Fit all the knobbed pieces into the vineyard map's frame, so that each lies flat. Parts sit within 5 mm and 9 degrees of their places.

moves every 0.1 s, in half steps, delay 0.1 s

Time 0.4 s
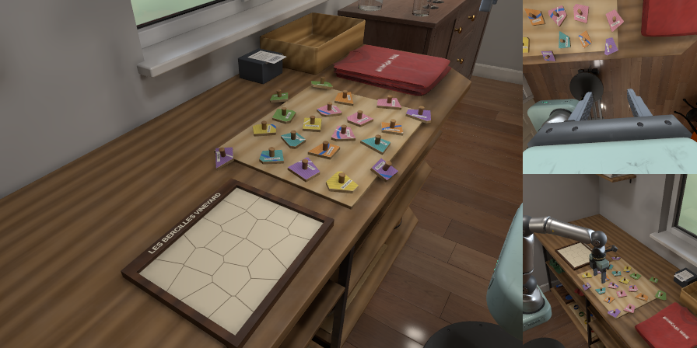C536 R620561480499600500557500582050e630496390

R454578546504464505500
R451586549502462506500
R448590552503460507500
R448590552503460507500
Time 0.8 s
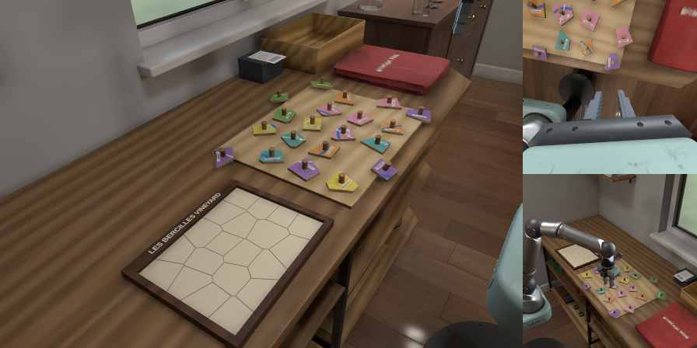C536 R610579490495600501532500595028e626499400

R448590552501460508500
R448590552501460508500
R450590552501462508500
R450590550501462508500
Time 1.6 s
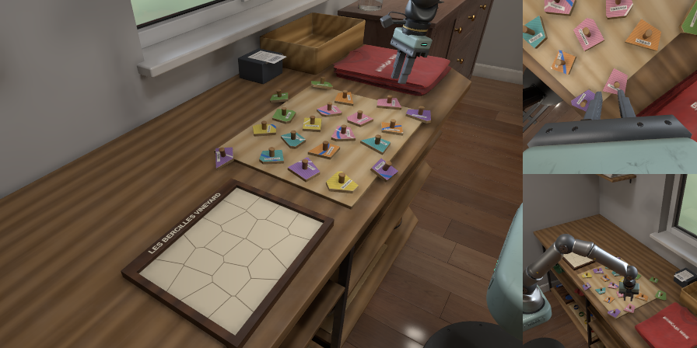C536 R588618512484598494472501596028e618519435

R488530512502482504500
R496518506
R498508501500498500500
hold
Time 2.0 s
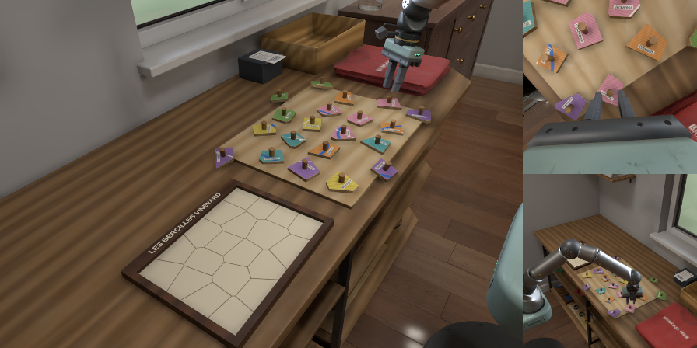C536 R585624515482598493461500592028e617525441

hold
hold
R503504501
R503510501
R503518501
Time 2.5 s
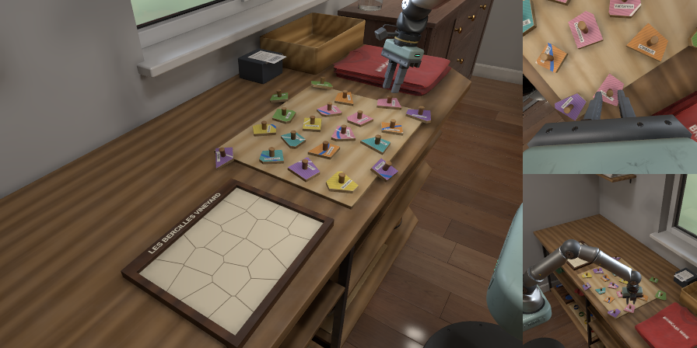C536 R586625515483598493461500592028e617526441

R501526502
R501530502
R500528500
R500520500
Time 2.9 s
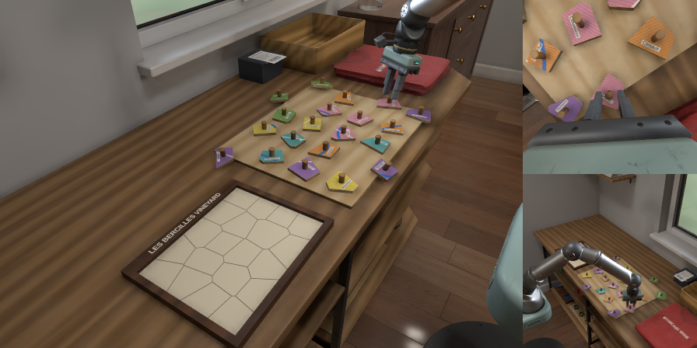C536 R586630515483598492461500592028e617528443

R500512500
hold
hold
R500500500500500500472
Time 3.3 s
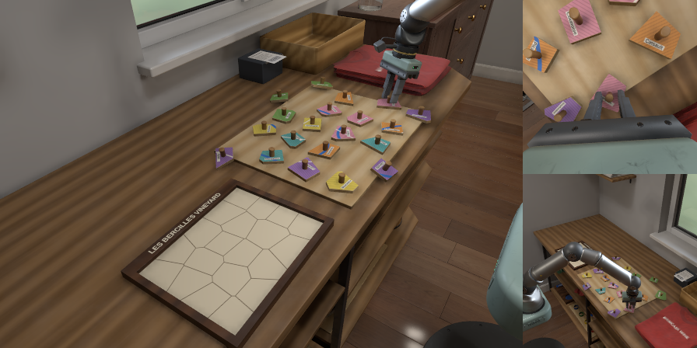C536 R586633515483598492461500592028e617529444

hold
hold
hold
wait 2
R500486500
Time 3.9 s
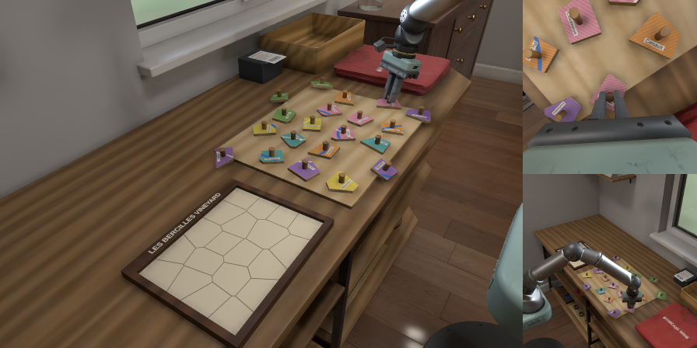C536 R586633515483598492461500592013e617529444

R500470500
R496456495500502500500
R487452486500504500500
R468462466500504500500
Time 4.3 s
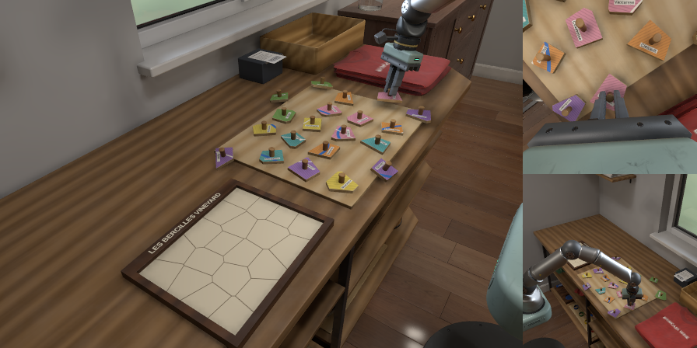C536 R585625514483598493462500593013e617526442

R449480446500504500500
R434494426500504500500
R424498415500504500500
R418498411498504501500
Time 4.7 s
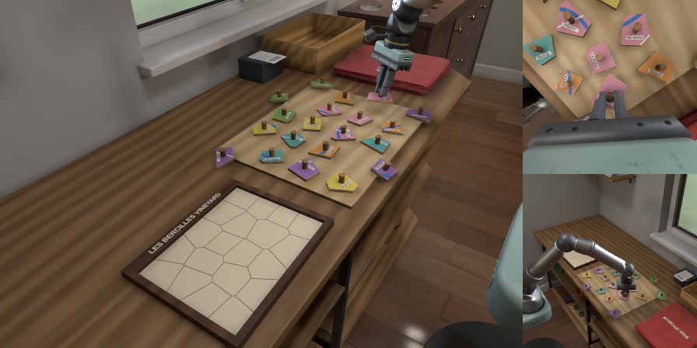C536 R573621501482598494465500594013e614519434

R417500412498504501500
R418500411500504500500
R418500411500504500500
R419500413500506500500
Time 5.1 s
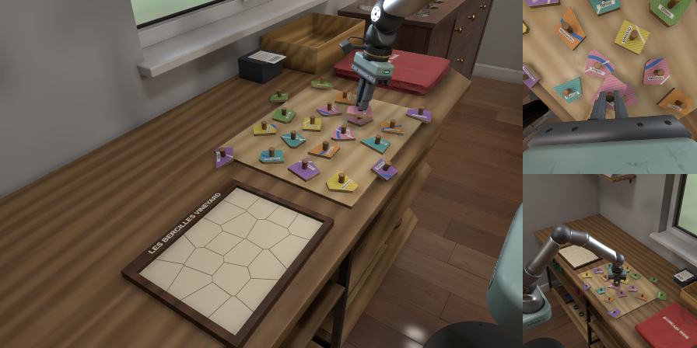C536 R555621481482598494468500595013e607513423

R419500413500506500500
R418498411500504500500
R418498411498504501500
R419500413498504501500
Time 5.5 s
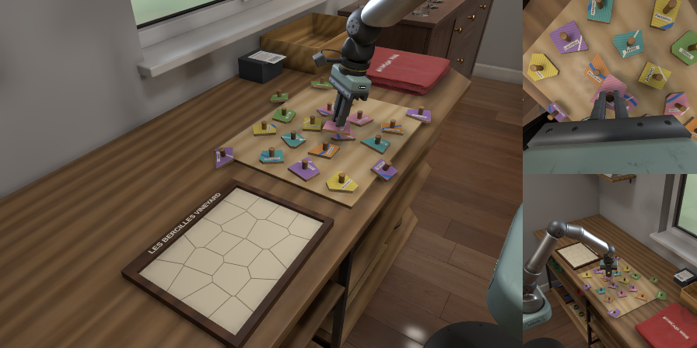C536 R537621461482598495472500596013e601510414

R421502412500504500500
R418500411500504500500
R418500411500504500500e457504460
R419500413500504500500e456508458
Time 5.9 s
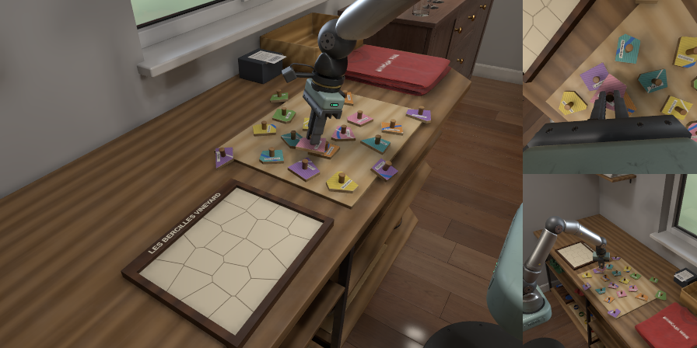C536 R519621442482598495475500597013e593510407

R419500413500506500500
R419500413
R418500411501504502500
R418500411499506503500
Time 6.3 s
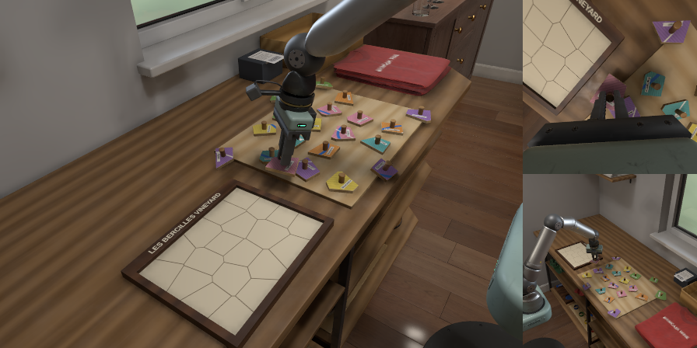C536 R501621422482598496479500598013e583513398

R419498413
R419500413500504500500
R418500411500506500500
R418500411
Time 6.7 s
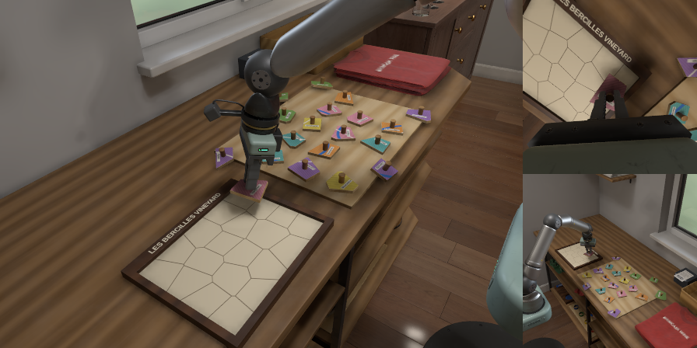C536 R483621402482598496483500598013e572518389

R419500413500504500500
R419500413500506500500
R419500413
R421500412501504502500
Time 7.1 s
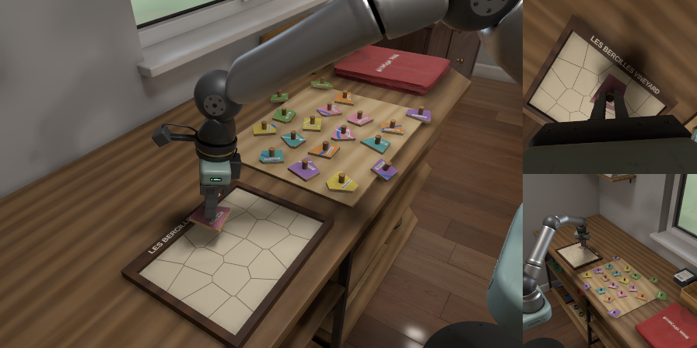C536 R465621383482598497486500599013e561528380

R422502414501506502500
R434506428
R449512446498504501500
R470518470
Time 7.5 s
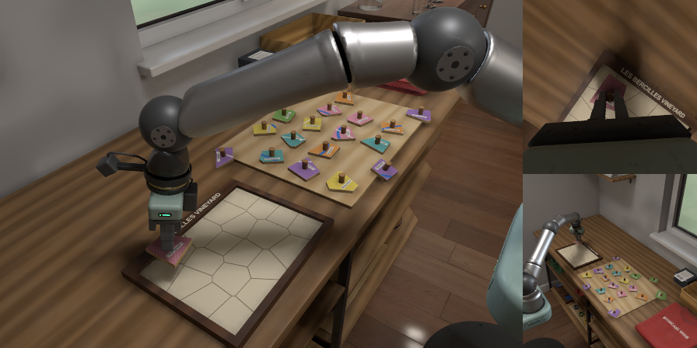C536 R449622366482598498489500599013e550544370

R486528487
R497524497
R499520498
hold
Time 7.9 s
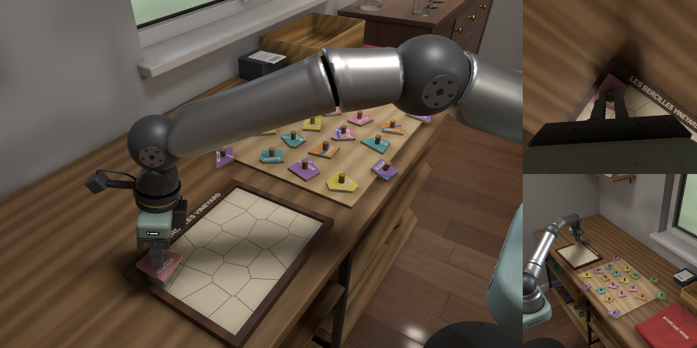C536 R446627363481598498490500600013e546551368

R500504500
hold
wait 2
R502504504
R501510506502502499500
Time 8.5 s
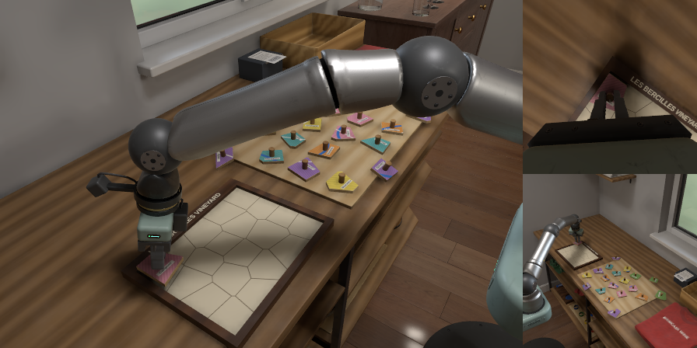C536 R446628363481598498490500600013e546551368

R500512504
R500512500
R497510499
R493510499
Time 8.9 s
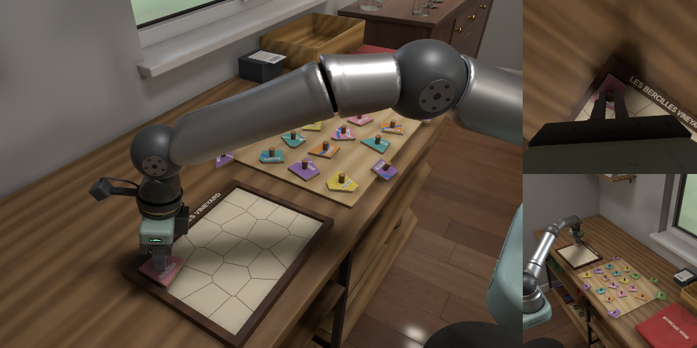C536 R446631363482598499491500600013e545552368

R495508498
R499506498
hold
hold
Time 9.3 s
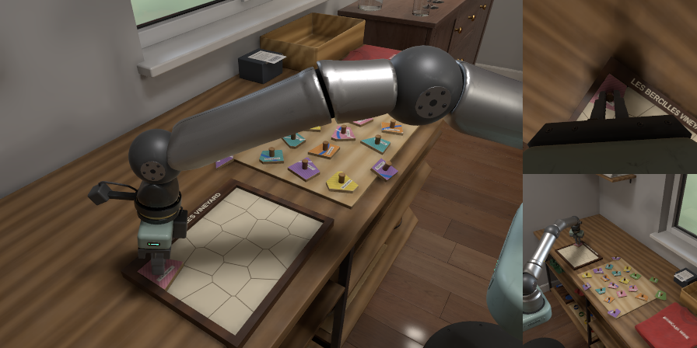C536 R446633363481598499491500600013e545554368

hold
R500500500500500500515
hold
hold
hold
